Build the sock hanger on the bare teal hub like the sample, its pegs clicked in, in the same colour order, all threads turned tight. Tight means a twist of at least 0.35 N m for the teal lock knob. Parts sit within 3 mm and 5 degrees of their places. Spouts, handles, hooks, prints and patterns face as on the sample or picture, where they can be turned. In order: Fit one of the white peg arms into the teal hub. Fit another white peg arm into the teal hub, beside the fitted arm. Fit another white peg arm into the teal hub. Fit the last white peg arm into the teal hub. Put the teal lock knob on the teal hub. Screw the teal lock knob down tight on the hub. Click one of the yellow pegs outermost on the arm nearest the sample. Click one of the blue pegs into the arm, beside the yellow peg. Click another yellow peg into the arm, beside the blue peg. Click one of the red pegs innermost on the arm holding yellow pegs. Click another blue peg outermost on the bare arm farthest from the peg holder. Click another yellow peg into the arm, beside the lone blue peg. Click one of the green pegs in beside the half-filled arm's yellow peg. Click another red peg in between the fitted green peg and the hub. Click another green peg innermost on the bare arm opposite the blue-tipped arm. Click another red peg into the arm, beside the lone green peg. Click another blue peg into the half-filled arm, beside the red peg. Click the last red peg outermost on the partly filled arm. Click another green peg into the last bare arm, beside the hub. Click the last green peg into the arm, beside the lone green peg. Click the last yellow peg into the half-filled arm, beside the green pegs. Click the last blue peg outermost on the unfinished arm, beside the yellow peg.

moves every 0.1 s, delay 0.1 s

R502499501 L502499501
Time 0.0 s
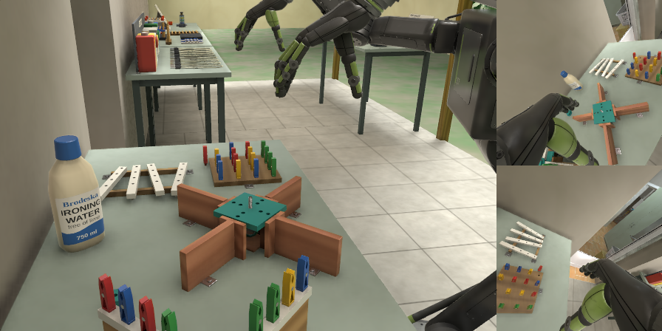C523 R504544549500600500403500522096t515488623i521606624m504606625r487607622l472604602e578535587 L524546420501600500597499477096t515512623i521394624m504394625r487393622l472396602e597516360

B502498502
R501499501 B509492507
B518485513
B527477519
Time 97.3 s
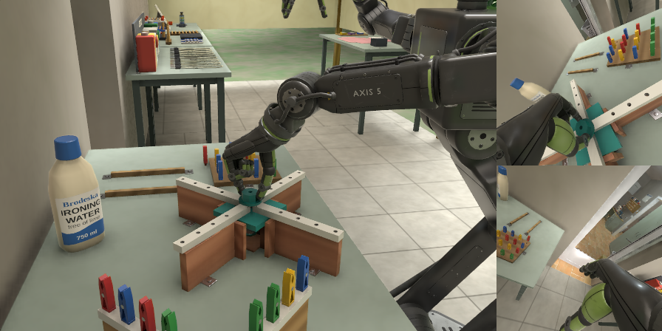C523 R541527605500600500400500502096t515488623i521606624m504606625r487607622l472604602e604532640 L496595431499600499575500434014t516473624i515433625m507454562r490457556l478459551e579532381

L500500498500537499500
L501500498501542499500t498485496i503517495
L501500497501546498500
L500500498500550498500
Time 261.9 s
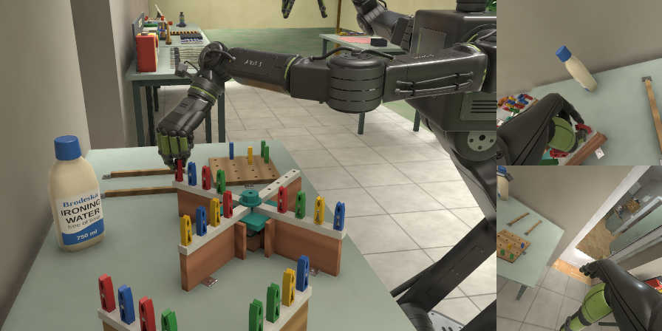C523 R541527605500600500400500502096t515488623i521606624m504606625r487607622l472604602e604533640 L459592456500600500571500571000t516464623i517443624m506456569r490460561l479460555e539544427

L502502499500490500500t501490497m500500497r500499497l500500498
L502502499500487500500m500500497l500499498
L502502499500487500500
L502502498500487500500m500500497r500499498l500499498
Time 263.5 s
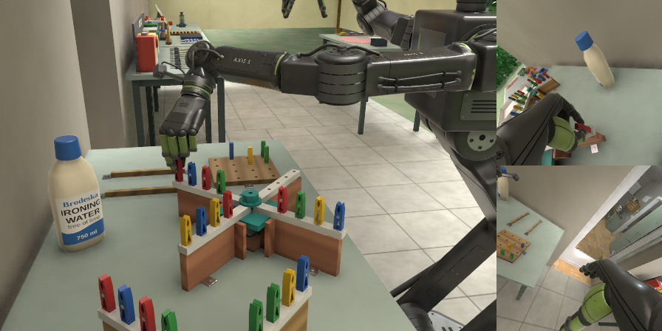C523 R541527605500600500400500502096t515488623i521606624m504606625r487607622l472604602e604533640 L459592457500600500538500592000t513464623i517443624m507455563r490457556l478458551e536544441

hold
L502502499500499499500
L502502499500495499500t506490497
L502502499500491500500
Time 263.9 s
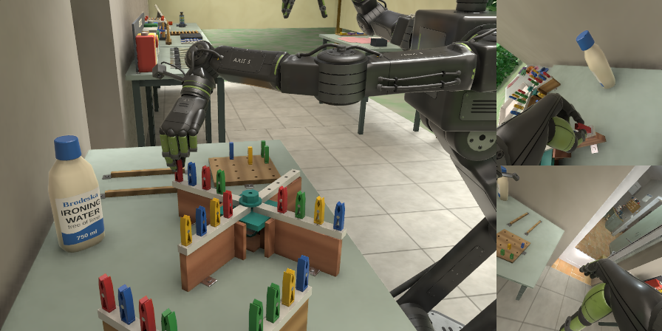C523 R541527605500600500400500502096t515488623i521606624m504606625r487607622l472604602e604533640 L459592457500600500536500593000t514464623i517443624m507455563r490457556l478458551e536544443

L502502498500493500500
hold
hold
L501501499500507500500t507490497i500508497e501496491
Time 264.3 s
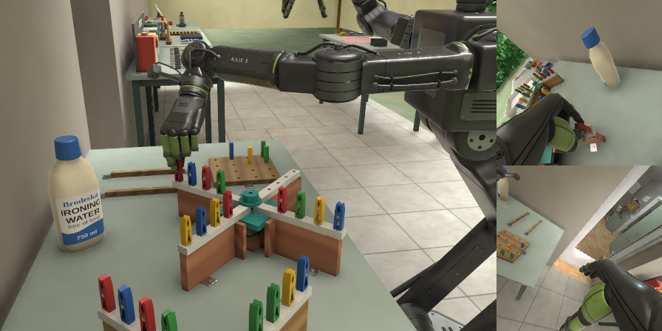C523 R541527605500600500400500502096t515488623i521606624m504606625r487607622l472604602e604533640 L459592457500600500529500596000t514464623i517443624m507455563r490457556l478458551e536544445

L501499499500514500500
L503499500500512500500
L503499502501507500500
L504500503501504499500
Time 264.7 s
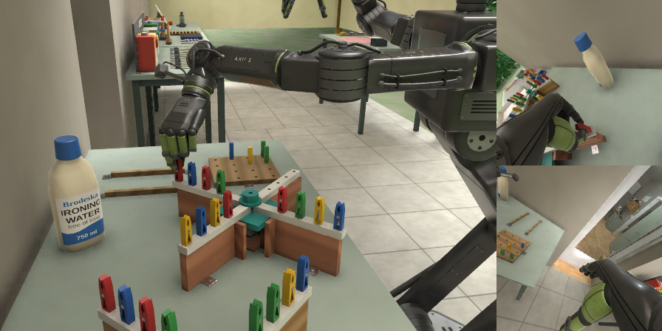C523 R541527604500600500400500502096t515488623i521606624m504606625r487607622l472604602e603533640 L459592457500600500543501590000t516464623i516443624m507455563r490457556l478458551e537543438

L504500503500503500500
L504499503500503500500
L504499502500503500500
hold
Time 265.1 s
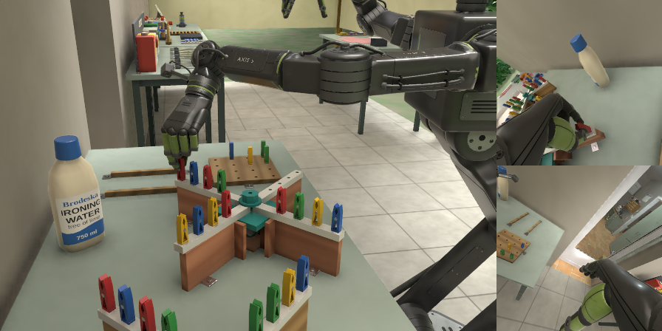C523 R541527605500600500400500502096t515488623i521606624m504606625r487607622l472604602e604533640 L460592458500600500548500588000t516464623i516443624m507455563r490457556l478458551e537543437

L501500500
hold
hold
L502499501500501500500
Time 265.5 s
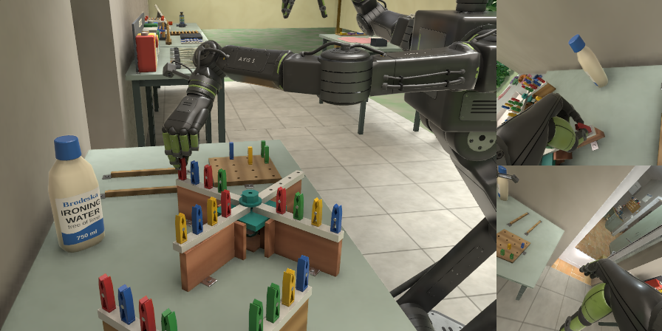C523 R541527605500600500400500502096t515488623i521606624m504606625r487607622l472604602e604533640 L461592459500600500549500587000t517464623i516443624m507455563r490457556l478458551e537543437

L503499501500502500500
Lt503491497
L502500500
hold
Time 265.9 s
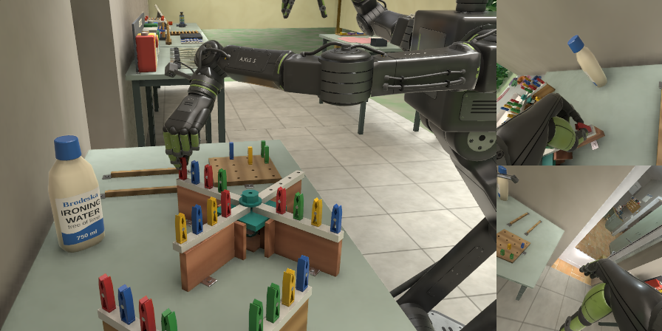C523 R541527605500600500400500502096t515488623i521606624m504606625r487607622l472604602e604533640 L461592459500600500550500586000t516463623i516442624m507455563r490457556l478458551e537543436

hold
Lt502493498i501507498
Lt501498499i500502499
Lt500501500i500499500
Lt500503500i500497500
Lt500503500
hold
L501498499
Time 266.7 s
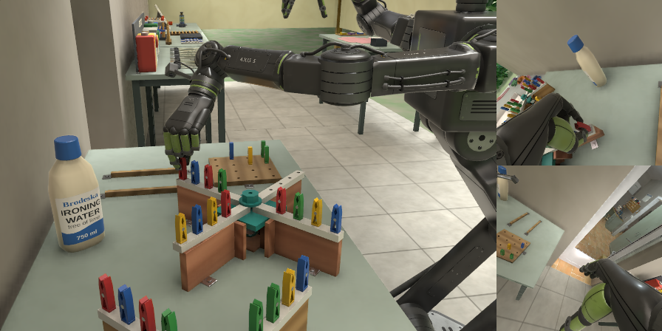C523 R541527605500600500400500502096t515488623i521606624m504606625r487607622l472604602e604533640 L461592460500600500550500586004t516466623i516438625m507455563r490457556l478458551e537543436

L501496499
L501492499
L502477500
L506463505500501500500
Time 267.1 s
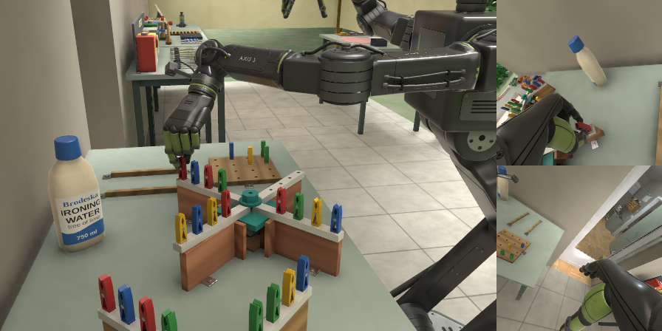C523 R541527605500600500400500502096t515488623i521606624m504606625r487607622l472604602e604533640 L461590460500600500550500586005t516467623i516438625m507455563r490457556l478458551e537541436

L517465523500508500500
L529475540500514500500t500503501i500499500m500500502r500500503l500500502
L536492549500518500500i499498500m500501507r500502506l501502505
L537505552501520500500t499503501m500501505r500501503l500501503e499504502
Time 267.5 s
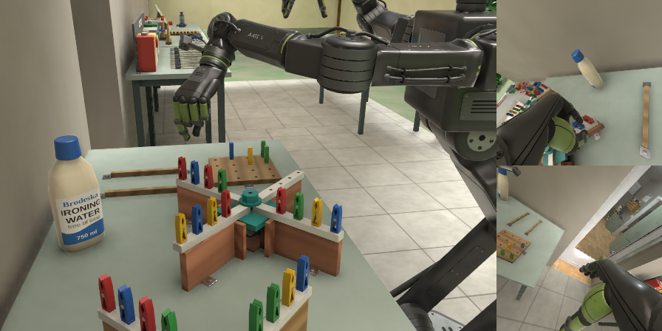C523 R541527605500600500400500502096t515488623i521606624m504606625r487607622l472604602e604533640 L470577472500600499562501578007t516468624i516437625m507455564r490457558l478458552e537537434

L537514553501521500500t499502501i499499501m500501507r500503504l501502505e497507507
L536517552500521500500t499502500m500500505r500501505l501502503e497509513
L537519553500521499500m500500505l501501503e497510516
L537517552501520499500r500500502l500500502
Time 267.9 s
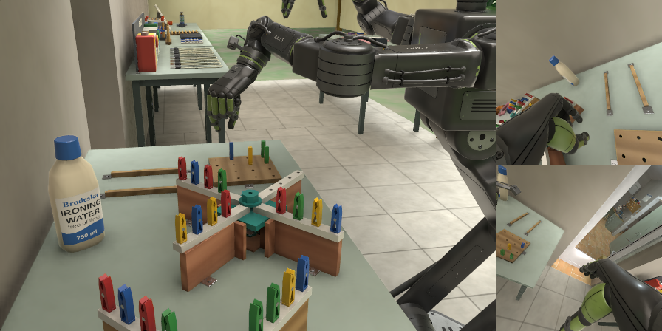C523 R541527605500600500400500502096t515488623i521606624m504606625r487607622l472604602e604532640 L486583495499600499584501555010t515471624i515435626m507457572r490460564l479461558e536541439

L538518552501520499500r500500501
L536518550500520500500
L532519545500516500500
L528521539501512500500e500511527
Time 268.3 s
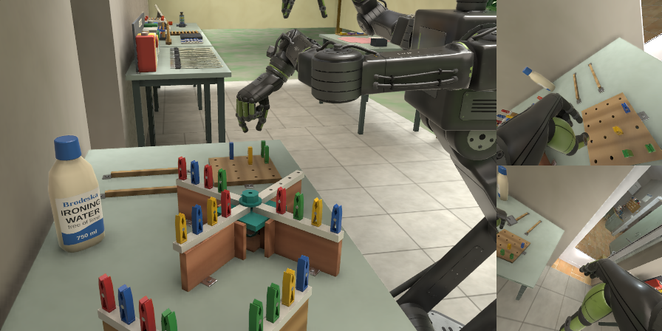C523 R541527605500600500400500502096t515488623i521606624m504606625r487607622l472604602e604532640 L502592518500600499596500527010t515471624i515436626m507457574r490460566l478461559e536546450

L518524524501507500500e501511518
L509524510
L503515502
hold
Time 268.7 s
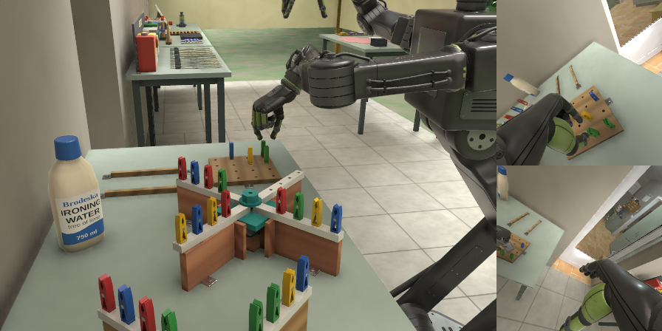C523 R541527605500600500400500502096t515488623i521606624m504606625r487607622l472604602e604532640 L509602528500600500598500519010t515471624i515436626m507457574r490460566l478461560e536551455

hold
hold
L501509499
L500519499500499500500i500502499
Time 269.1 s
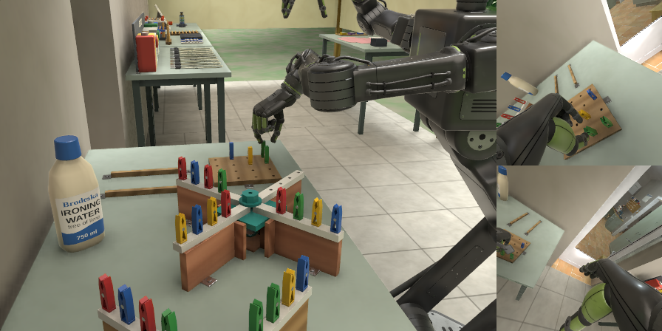C523 R541527605500600500400500502096t515488623i521606624m504606625r487607622l472604602e604532640 L509604528500600500598500519010t515471624i515436626m507457574r490460566l478461560e536552455

L500519499t500496499i501506498r500500499
L501513499t500496500i501506500r500500501
L501507499i500503501r500500501
Lt500498501i500502501
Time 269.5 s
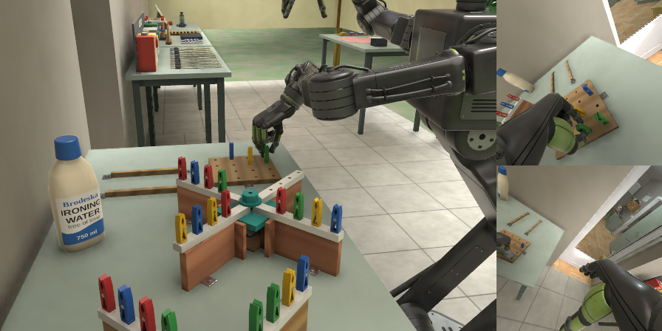C523 R541527605500600500400500502096t515488623i521606624m504606625r487607622l472604602e604532640 L508611528500600500598500520004t515468624i516441626m507457574r490460566l478461560e537556455

Lt500497500i501505500
Lt500496500i501506500r500500499
Lt500499500i500504500
Lt501493498i501507497l500500499
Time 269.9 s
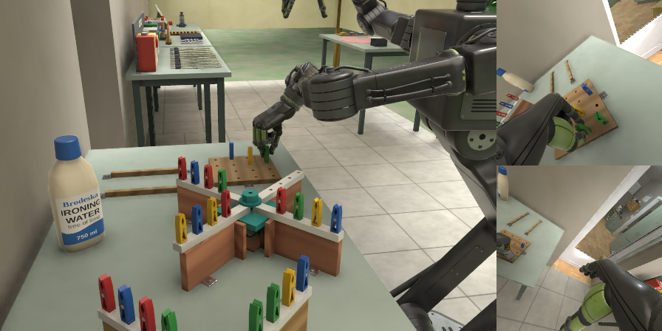C523 R541527605500600500400500502096t515488623i521606624m504606625r487607622l472604602e604532640 L508611528500600500598500520001t515466625i516444627m507457574r490460566l478461560e537556455

Lt501486495i502513494m500500497r500500497l501500497
L501497499t502482493i503516492
L501488499i503516493m500500497r500500497l501499497
L501478494500501500500i503517493m500500497r500500497l501500498e497486495
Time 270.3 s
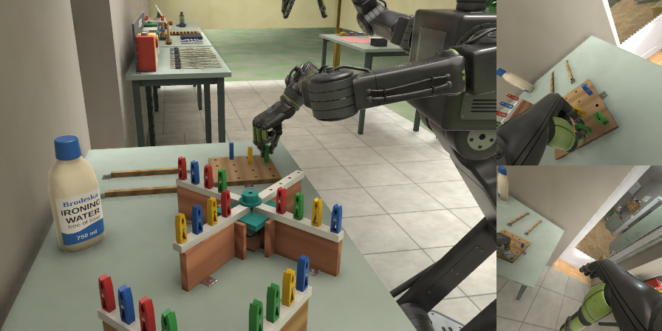C523 R541527605500600500400500502096t515488623i521606624m504606625r487607622l472604602e604532640 L508609528500600500598500520000t515465624i516444625m507457571r490460563l479461556e537555455

L501475474500505500500t502484495m500500497r500500497l500500498e498484470
L500477451500510500500m500500497r500500497l500500498e502486445
L500481439500515500500e509485430
L501485437500519500500m500500497r500499497l500499498e518486426
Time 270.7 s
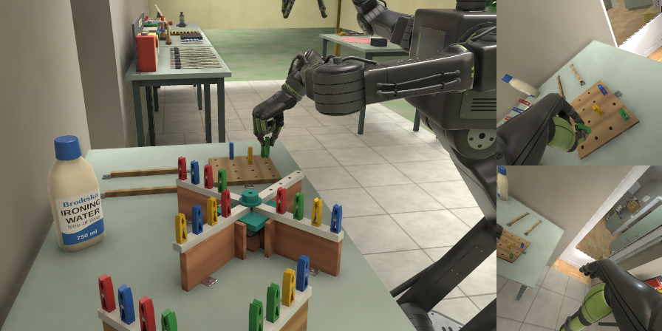C523 R541527605500600500400500502096t515488623i521606624m504606625r487607622l472604602e604532640 L508600510500600500600500506000t515465624i516445625m507456567r490460560l479460554e538548434

L500485438500521500500
L500486439500521500500m500500497l500499498
L500485437499521500500r500499498
L501486438499520500500e548487443
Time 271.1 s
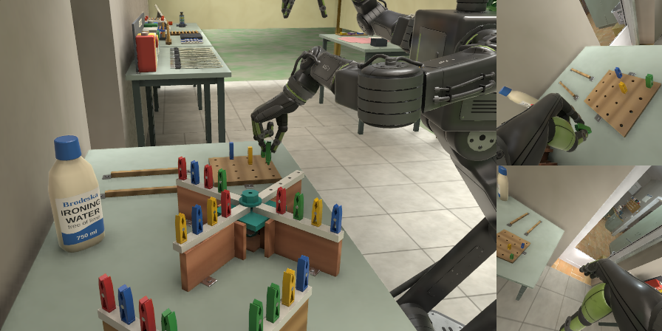C523 R541527605500600500400500502096t515488623i521606624m504606625r487607622l472604602e604533640 L508594483500600500597500474000t515465624i516444625m507456564r490459557l478459552e553544402

L500486437499520500500m500499498r499499499l500499499
L500487439500520500500
L499488442500517500500
L500490450499513500500r500498500
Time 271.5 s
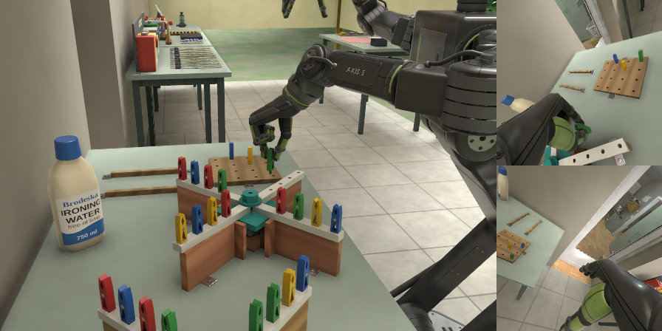C523 R541527604500600500400500502096t515488623i521606624m504606625r487607622l472604602e603533640 L507588457500600501585501448000t515465624i516444625m507455562r490458556l478458551e575540383

L500497463499507500500
L500504476
L501504488
L501501496
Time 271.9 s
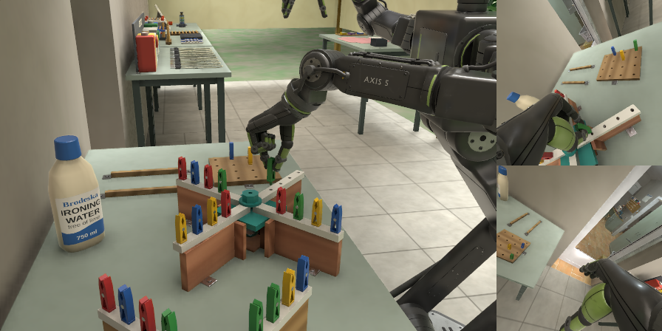C523 R541527604500600500400500502096t515488623i521606624m504606625r487607622l472604602e603533640 L507588445500600500582500443000t515465624i516444625m507455562r490457556l478458551e582541380

hold
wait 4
L501499501
hold
hold
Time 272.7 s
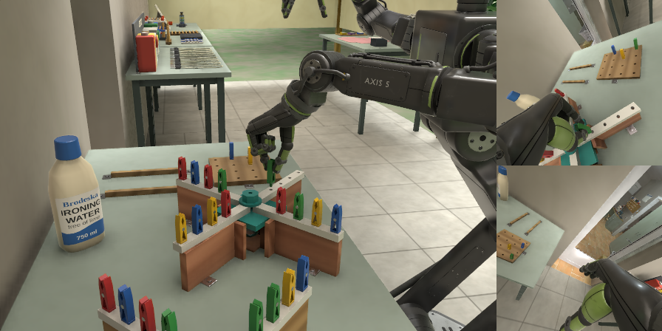C523 R541527604500600500400500502096t515488623i521606624m504606625r487607622l472604602e603533640 L506588445500600500582500443000t515465624i516444625m507455562r490457556l478458551e582541380

hold
L503501500501498500500
L503502501501497500500
L502503500
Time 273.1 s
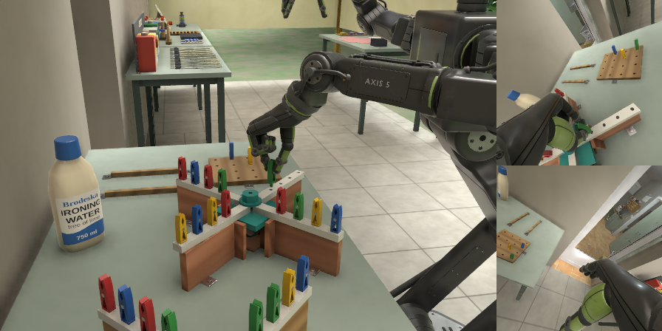C523 R541527604500600500400500502096t515488623i521606624m504606625r487607622l472604602e603533640 L507589446500600501583500445000t515465624i516444625m507455562r490457556l478458551e583541379

L500502499
L499503499
L499504499
L500505499
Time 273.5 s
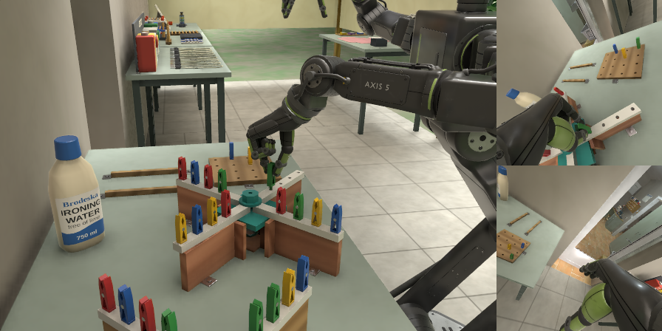C523 R541527604500600500400500502096t515488623i521606624m504606625r487607622l472604602e603533640 L506591445500600501584501445000t515465624i516445625m507455562r490457556l478458551e582541380

L502506500
hold
hold
hold
